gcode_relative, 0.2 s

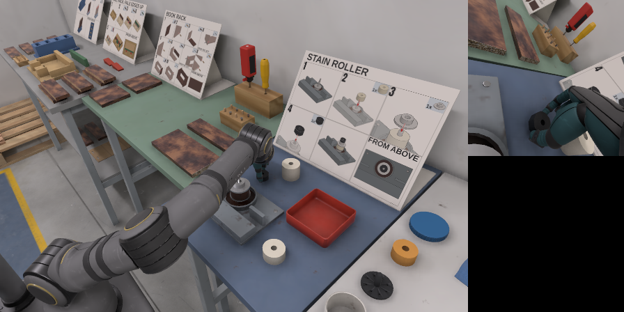R 589 -12 22, 0 0 -100, 81 59 0, 19, tips 12 18 105, 13 61 105, 6 38 53. Base. Camera 119 -555 630, 46 65 -60, 77 -63 -9

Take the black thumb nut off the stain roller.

G91 G1 X0.0 Y0.0 Z3.0 A0.0 B0.0 C-0.4 S20.1
M100 (thumb) 0.0 -2.5 0.1
M100 (index) -0.2 2.5 0.1
